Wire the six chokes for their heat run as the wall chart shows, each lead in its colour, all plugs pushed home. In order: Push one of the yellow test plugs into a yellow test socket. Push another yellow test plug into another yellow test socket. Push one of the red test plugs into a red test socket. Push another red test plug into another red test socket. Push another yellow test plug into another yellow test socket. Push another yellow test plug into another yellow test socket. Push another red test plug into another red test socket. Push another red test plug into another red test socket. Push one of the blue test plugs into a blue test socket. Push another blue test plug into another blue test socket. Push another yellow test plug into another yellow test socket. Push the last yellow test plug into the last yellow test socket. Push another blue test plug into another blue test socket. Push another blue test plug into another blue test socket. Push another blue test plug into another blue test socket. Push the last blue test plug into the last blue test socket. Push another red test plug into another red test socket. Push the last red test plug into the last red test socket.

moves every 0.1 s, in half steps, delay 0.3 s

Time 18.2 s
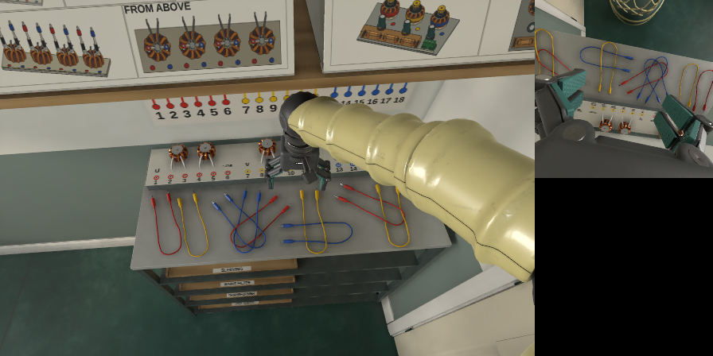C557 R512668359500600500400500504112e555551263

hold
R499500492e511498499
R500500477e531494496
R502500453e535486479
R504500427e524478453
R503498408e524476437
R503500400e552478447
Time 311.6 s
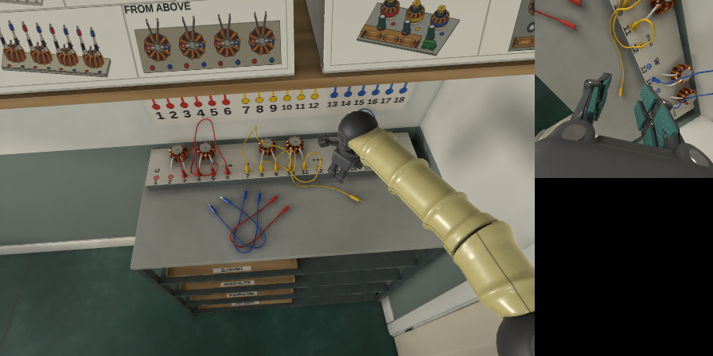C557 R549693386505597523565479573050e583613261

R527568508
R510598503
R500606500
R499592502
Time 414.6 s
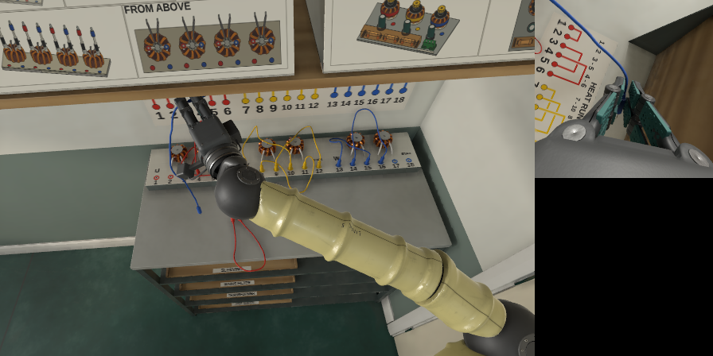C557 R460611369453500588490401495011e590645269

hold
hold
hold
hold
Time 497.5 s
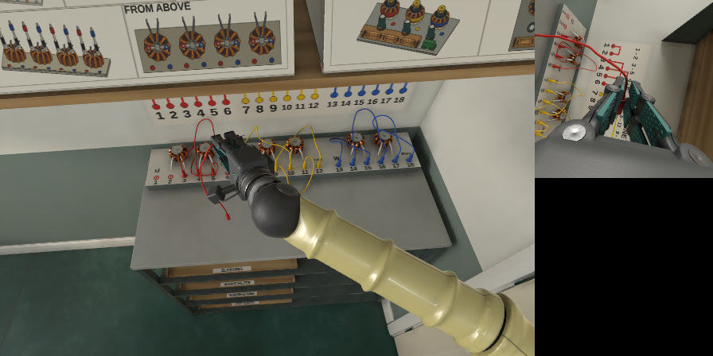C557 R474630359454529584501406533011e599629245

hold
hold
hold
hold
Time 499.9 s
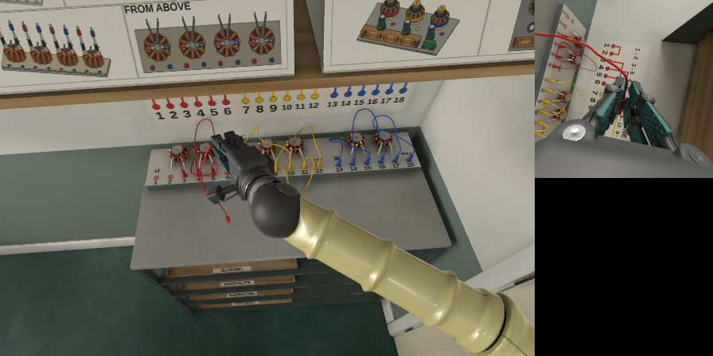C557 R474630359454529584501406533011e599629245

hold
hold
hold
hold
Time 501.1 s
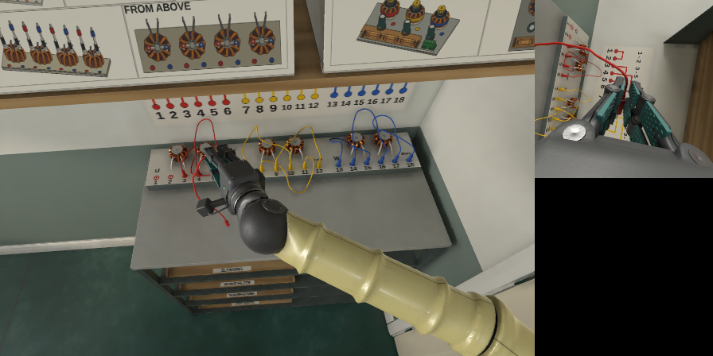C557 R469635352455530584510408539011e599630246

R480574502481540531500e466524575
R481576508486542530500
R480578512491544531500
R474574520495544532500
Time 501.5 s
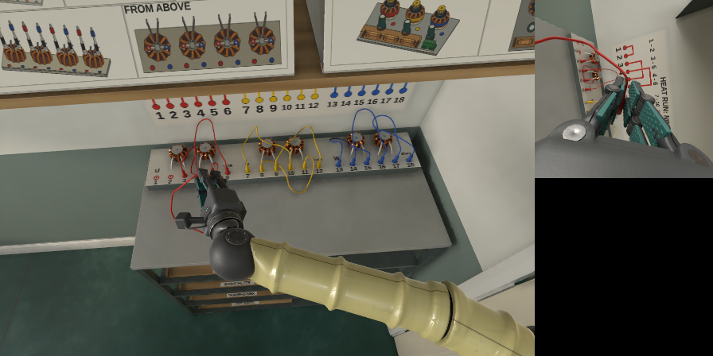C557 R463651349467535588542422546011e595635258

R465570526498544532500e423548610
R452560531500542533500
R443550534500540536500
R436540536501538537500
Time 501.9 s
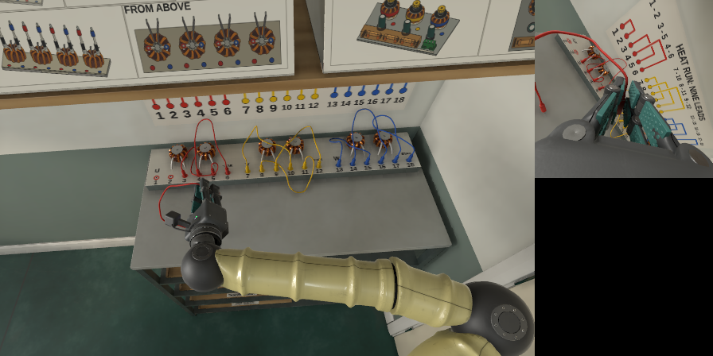C557 R458667352487535593572439533011e585642276

R432534538502536540500
R429532541505530542500
R425532543511524541500
R416534548516514535500e414570554
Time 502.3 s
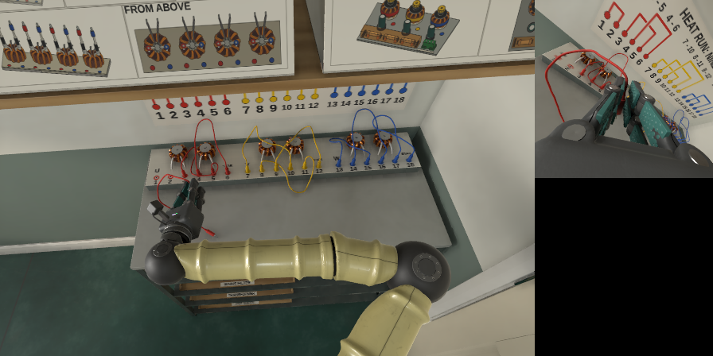C557 R447676358503535594590459512011e565653298

R403538556519504528500
R394542559521492519500
R393542561521484512500
R396544561522480507500
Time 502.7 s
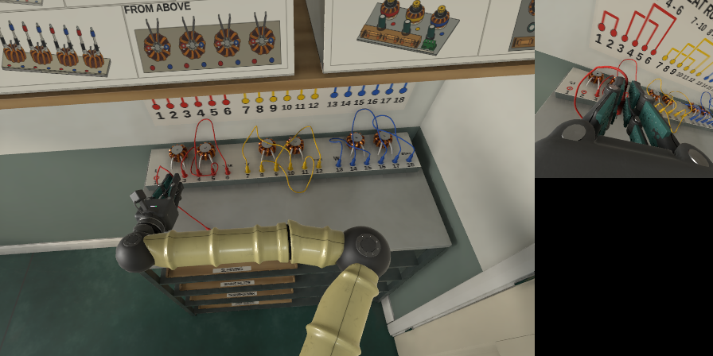C557 R431683368510532594599488494011e545667312

R399550563523482506500
R417564570524486501500
R440576573523490500500
R468580569517494501500
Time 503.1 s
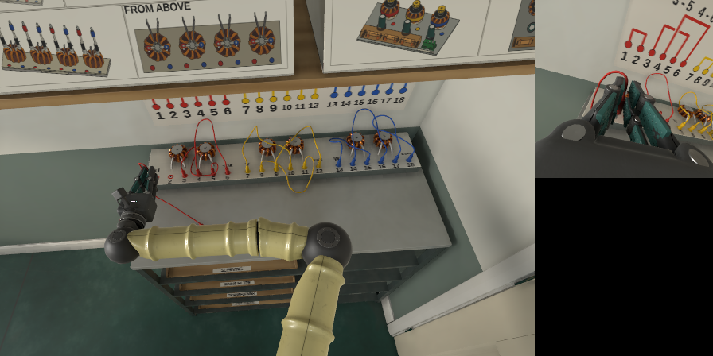C557 R409692381500518598600499500011e528677319

R488578560510496500500
R499558543
R502536527
R501516511
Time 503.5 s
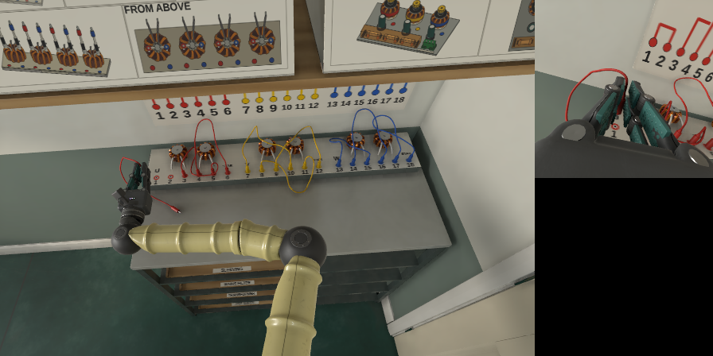C557 R395709397494501600600501506011e515688322

R500506503
hold
hold
hold
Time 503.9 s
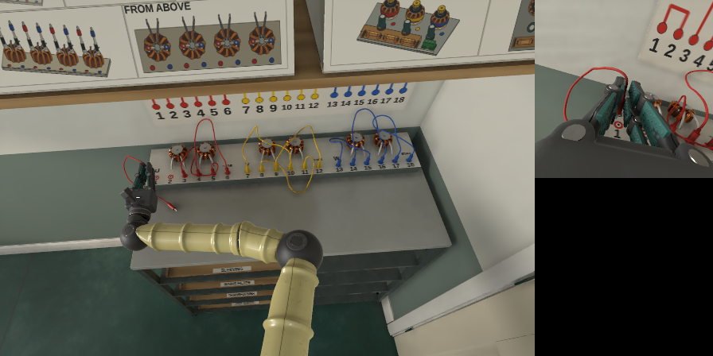C557 R395716402493500600600501507011e514692322

hold
R502500501
hold
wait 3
R500502500
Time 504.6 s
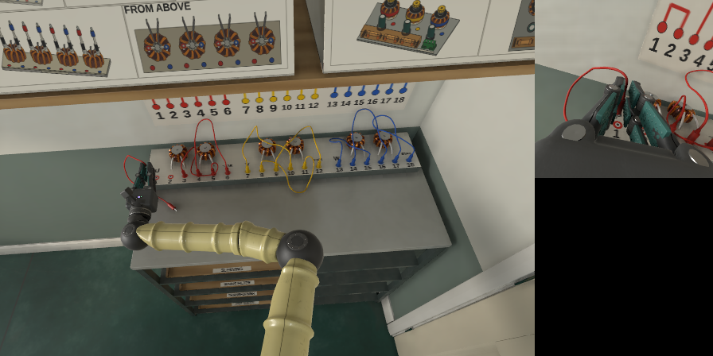C557 R395716402493501600600501507011e514692322

R503504500
R504506501
R506506502
R506506502
R506506502
R505506504
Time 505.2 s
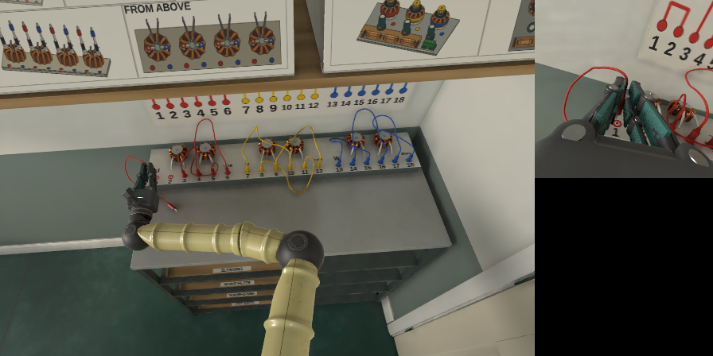C557 R396717402493501600600501507011e514693321

R502508501
R500510500
R500510500
R500510500
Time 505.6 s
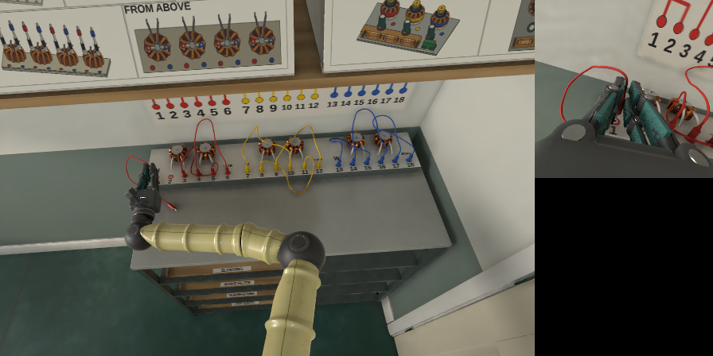C557 R397719403493501600600501507011e515693321

R498512499
R500516500
R500514500
R500514500
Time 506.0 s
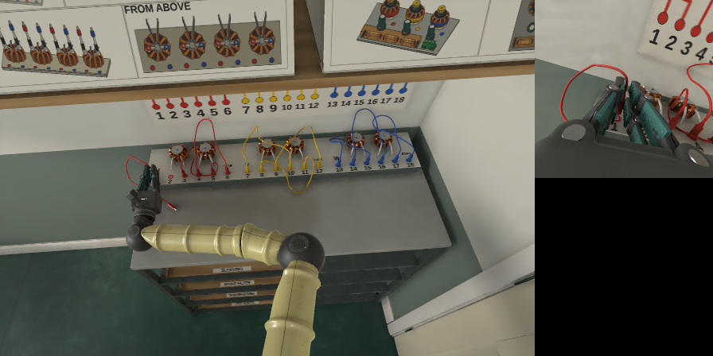C557 R397721403493500600600501507011e515694321

R500518500
R500520500
R499522502
R499518502
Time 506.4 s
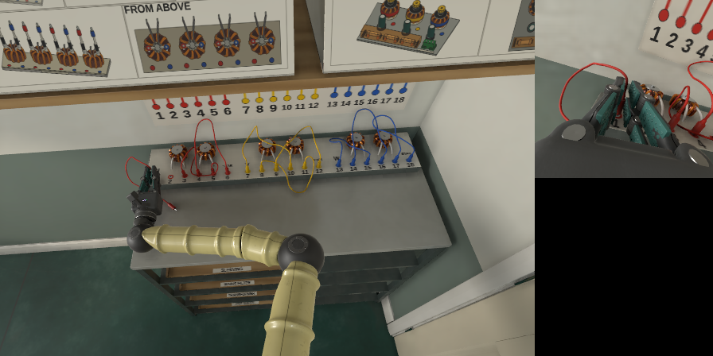C557 R397722403493500600600501507011e515696321

hold
R499502502500500500500
R499502502498500499500
hold
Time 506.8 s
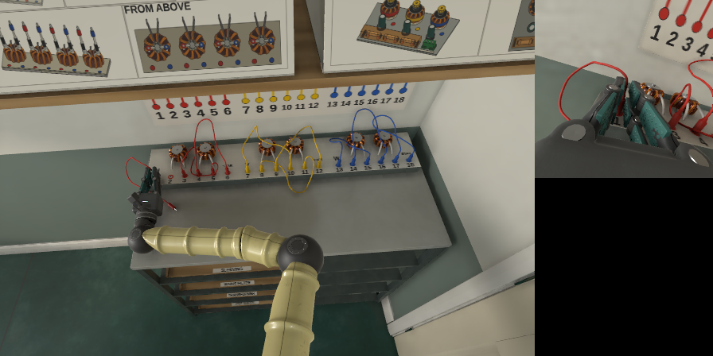C557 R397724403493499600600501507011e514697321

hold
hold
hold
R500500500
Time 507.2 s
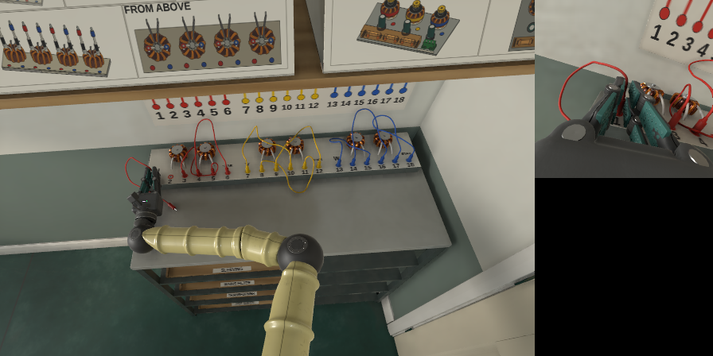C557 R397723403493499600600500507011e514696321

hold
hold
hold
R500500500500500500539
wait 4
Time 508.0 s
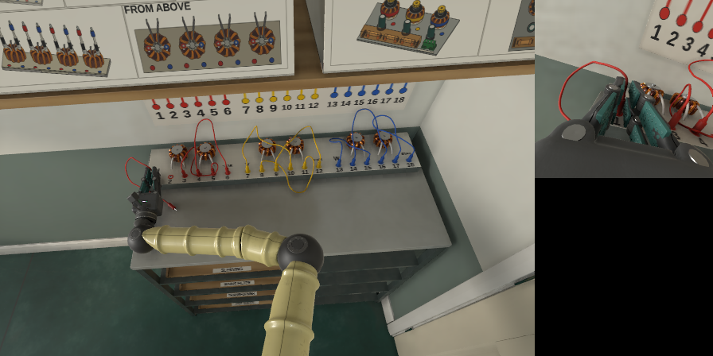C557 R397723403493499600600500507012e514696321

R499498489498500499500
R501494473
R505482442
R507472411
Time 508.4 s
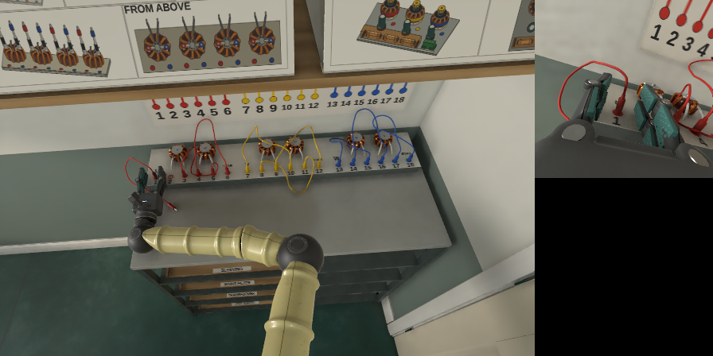C557 R397724403493500600600500507050e514696321

R505466394496500499500
R506464393491500495500
R508466419481496485500
R506470454467488477500
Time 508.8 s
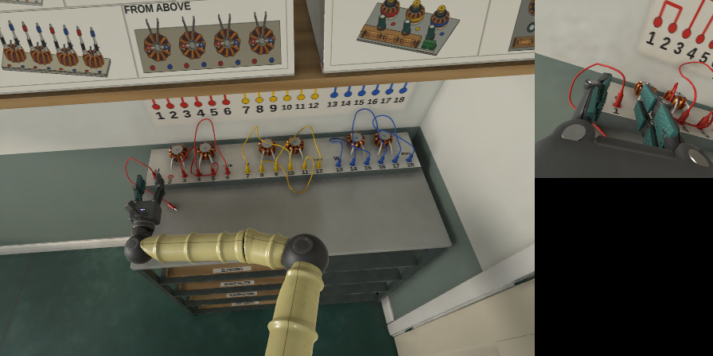C557 R398720391493500600600500507050e518695320

R505474481460482473500
R505478494457478474500
R504478501456474475500
R505476507455472477500
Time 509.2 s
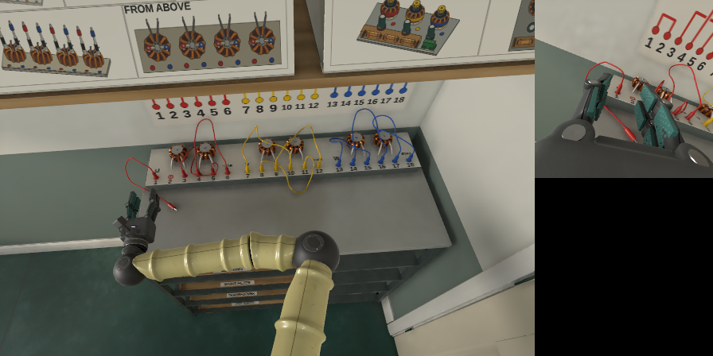C557 R399713374489516598599491512050e524687320

R505474509455472477500
R507474511455474477500
R506474512453474476500
R504474514453476476500e486436499
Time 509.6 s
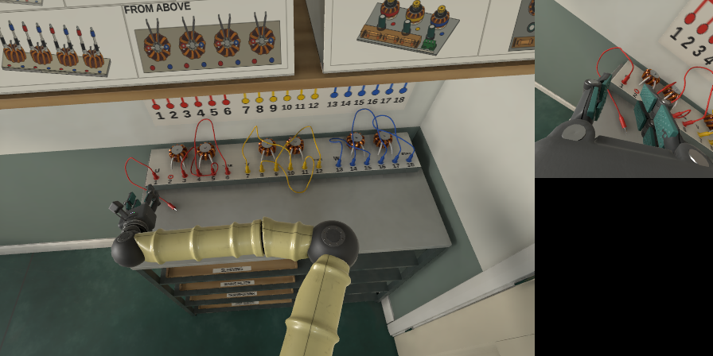C557 R400709373478547585592480534050e531670318

R506476515453478473500e471448505
R506478515454480471500e457454509
R506478515457480471500e446464513
R506480515457480471500e436474516
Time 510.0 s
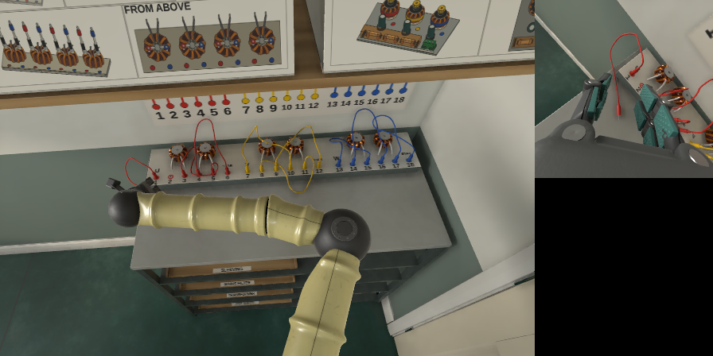C557 R402704376476576560579479557050e532654317

R508482519457478471500e431480517
R507482521456476475500e428490517
R505502519462478483500e435506518
R505530517473482489500e456524514
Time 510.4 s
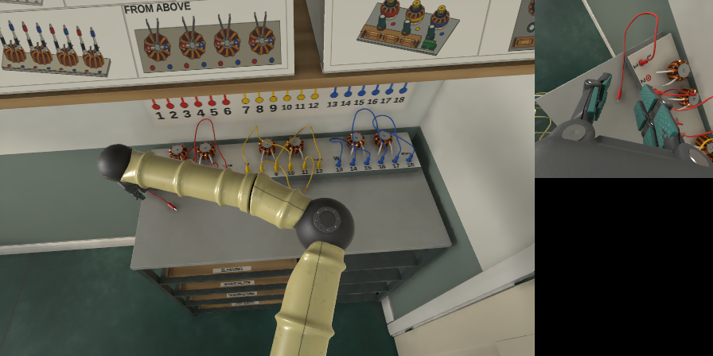C557 R403700379486593533567484573050e521646319

R504562511485490493500e476540511
R502582504
R502578501
R500552500
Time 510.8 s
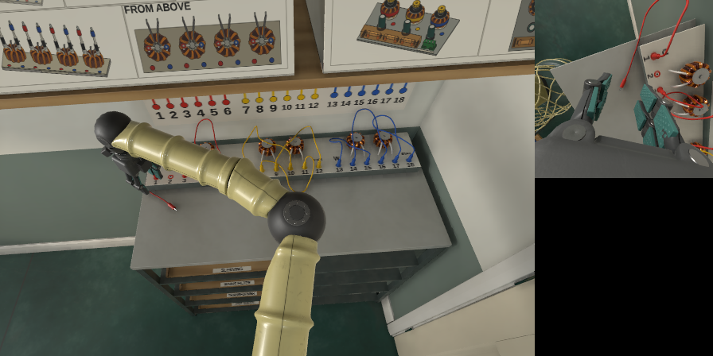C557 R405701383499600501550500586050e509648323

R500526500
hold
R501502498
hold
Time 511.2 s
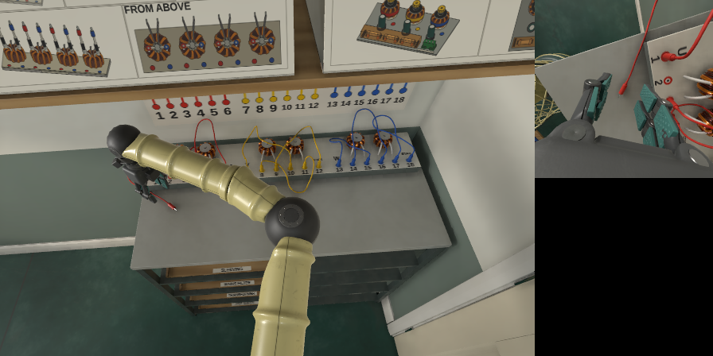C557 R405716384500600499549501587050e508655324

R500500500500500500480
R503508502500504500500
R510526503500512500500
R513544503500520500500
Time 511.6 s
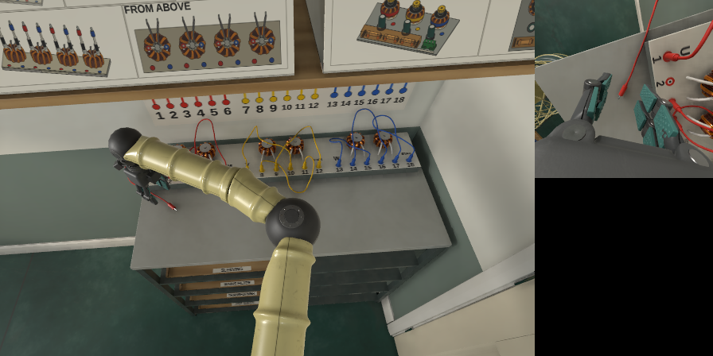C557 R405717383500600499549501587050e508656324

R510556503502526501500
R504560501502520501500
R503560500
R503550500500502500500
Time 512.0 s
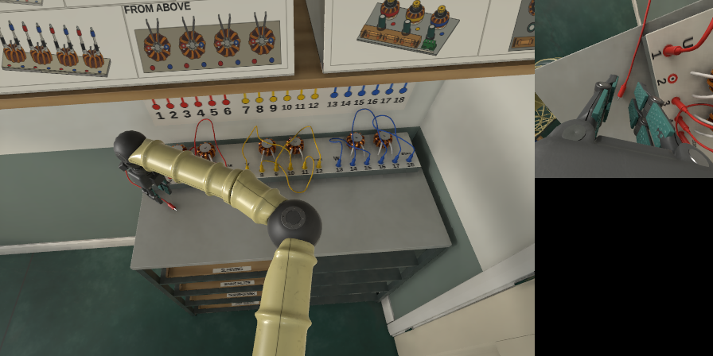C557 R407722384500600499557501582030e509658324

R500534500e499524502
R500516500e499518502
Re500504500
hold
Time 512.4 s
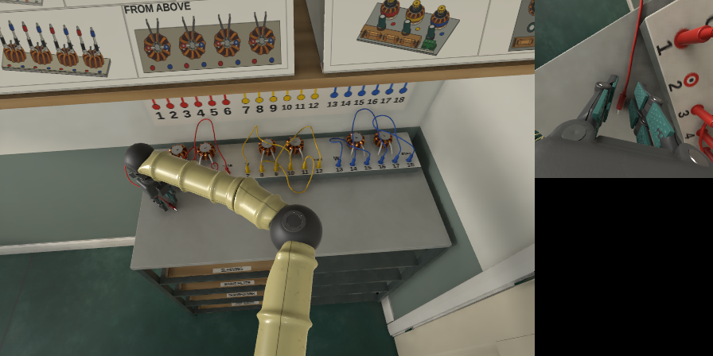C557 R408734384500600499564501577030e510664324

hold
hold
R500504500500500500478
hold
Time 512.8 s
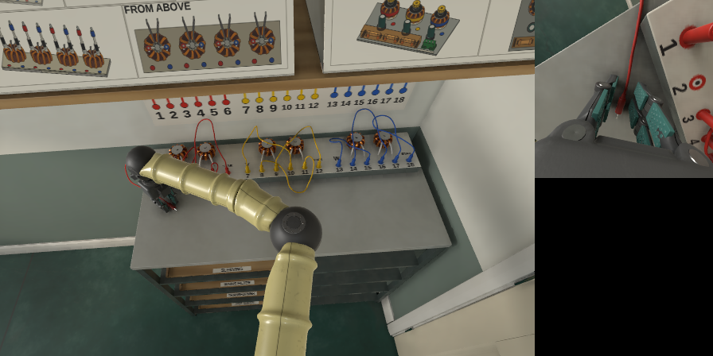C557 R408737384500600500564500577030e510666324

hold
hold
R498498499
R498480499498500499496
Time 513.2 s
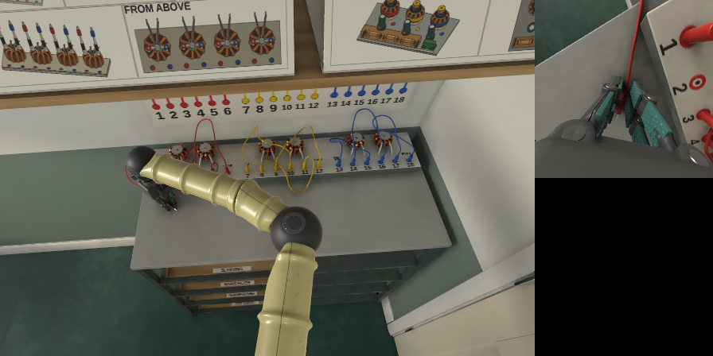C557 R408737384499600500564500577011e510666324

R500454500
R500418500
R500390500
R499374502
